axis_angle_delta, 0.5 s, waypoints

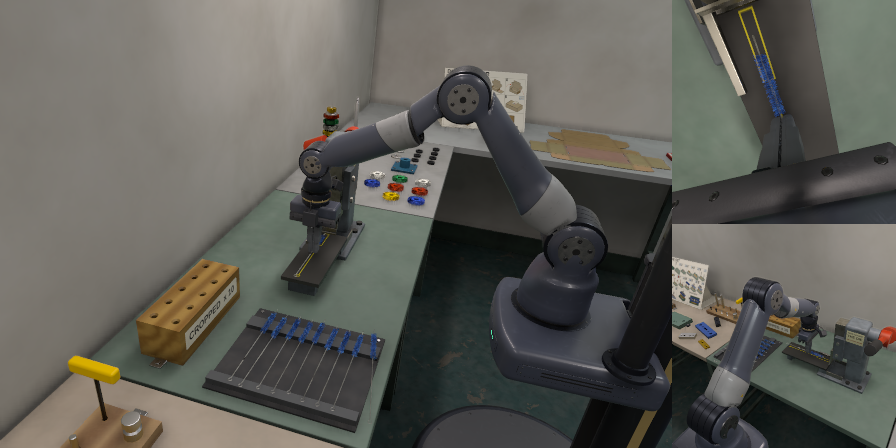R 608 -20 66, 0 -1 -100, -100 4 0, 1. Base. Camera 330 963 660, 20 -87 -46, -96 -26 6

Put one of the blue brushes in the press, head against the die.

position: -0.1 -1.5 -0.6; rotation: -0.95 0.08 -0.31 0.3; gripper: 0.0
base: 0.0 0.0 0.0
